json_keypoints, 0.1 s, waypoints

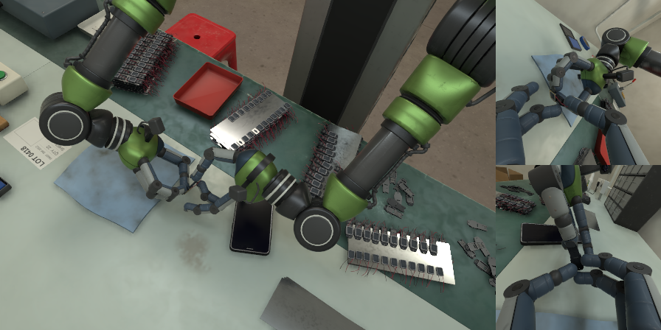R 426 -74 54, 5 92 -38, 91 12 40, 0, tips 0 -10 130, 12 12 132, -12 0 128. L 400 -75 94, 32 -89 -31, -52 -44 73, 19, tips 0 -10 134, 12 -66 146, -12 -29 129. Camera 637 151 621, -49 -25 -84, -56 82 9
{"right": {"points": [420.6, -184.9, 99.4, 417.2, -75.1, 50.0, 435.3, -72.7, 58.1], "thumb": [0.0, -10.2, 129.8], "index": [11.5, 11.7, 131.7], "middle": [-11.5, 0.3, 127.6]}, "left": {"points": [361.4, 32.7, 131.9, 389.8, -83.3, 108.9, 410.3, -65.9, 80.0], "thumb": [0.0, -10.5, 133.5], "index": [11.5, -65.6, 146.5], "middle": [-11.5, -28.5, 129.2]}}

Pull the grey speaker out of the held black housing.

{"right": {"points": [421.0, -184.5, 99.9, 416.9, -74.9, 50.0, 435.0, -72.4, 58.0], "thumb": [0.0, -3.5, 125.9], "index": [11.5, 1.6, 126.6], "middle": [-11.5, 0.2, 127.5]}, "left": {"points": [360.5, 33.2, 131.8, 393.5, -78.9, 102.4, 404.8, -69.2, 86.4], "thumb": [0.0, -18.5, 127.0], "index": [11.5, -65.3, 146.6], "middle": [-11.5, -28.3, 129.2]}}
